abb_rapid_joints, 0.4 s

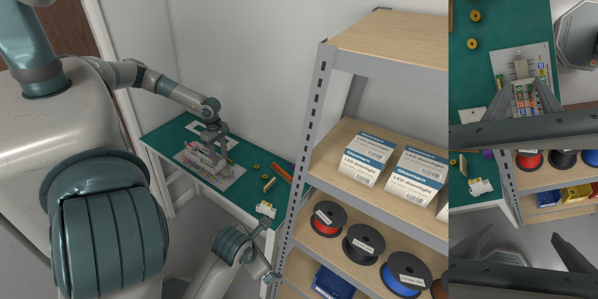R joints -18 9 -17 143 1 -95 20, 373 -161 133, 46 12 -88, 3 -99 -12, 128. L joints 49 60 -81 109 -116 66 159, 488 331 87, 4 -12 -99, -95 -31 0, 51. Torso joints 902. Base. Camera 122 -442 883, 34 67 -66, 87 -49 -5
T_ROB_R: MoveAbsJ [-17.7,8.9,-16.8,143.0,0.6,-94.9,19.7], vmax, fine, tool0;
T_ROB_R: g_MoveTo 128.0;
T_ROB_L: MoveAbsJ [49.2,59.6,-80.5,109.0,-115.8,65.6,159.2], vmax, fine, tool0;
T_ROB_L: g_MoveTo 51.1;
Set_torso [901.5];
Set_base [0.0,0.0,0.0];

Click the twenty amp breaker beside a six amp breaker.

T_ROB_R: MoveAbsJ [-17.7,9.0,-16.7,142.9,0.7,-94.9,19.7], vmax, fine, tool0;
T_ROB_L: MoveAbsJ [56.0,47.8,-82.7,106.6,-108.4,74.5,140.4], vmax, fine, tool0;
Set_base [-0.1,-0.2,0.0];
